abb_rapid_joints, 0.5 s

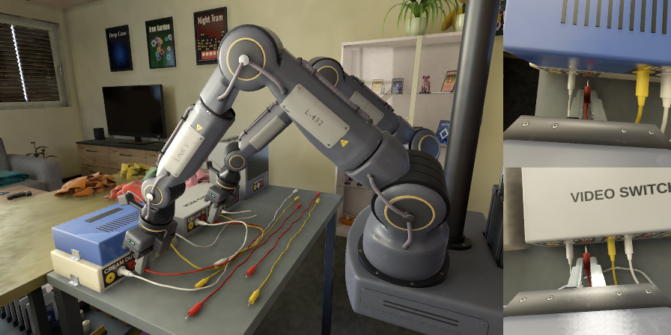R joints -45 66 -29 80 -6 26 36, 589 38 804, 41 0 -91, 0 -100 -1, 11. L joints 4 45 -15 91 -6 17 -11, 591 318 793, 40 0 -92, 0 -100 0, 11. Torso joints 467. Base. Camera 66 745 1180, 46 -85 -24, -88 -47 -2
T_ROB_R: MoveAbsJ [-44.6,66.1,-29.0,80.5,-6.2,25.9,35.7], vmax, fine, tool0;
T_ROB_R: g_MoveTo 10.9;
T_ROB_L: MoveAbsJ [4.3,44.8,-15.4,91.4,-6.3,16.6,-11.3], vmax, fine, tool0;
T_ROB_L: g_MoveTo 10.5;
Set_torso [466.5];
Set_base [0.0,0.0,0.0];

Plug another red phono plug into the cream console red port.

T_ROB_R: MoveAbsJ [-43.7,67.0,-29.0,78.0,-6.4,27.5,35.3], vmax, fine, tool0;
T_ROB_R: g_MoveTo 0.0;
T_ROB_L: MoveAbsJ [4.0,45.7,-15.3,89.4,-6.2,17.8,-11.0], vmax, fine, tool0;
T_ROB_L: g_MoveTo 0.0;
Set_base [0.1,-0.1,0.0];
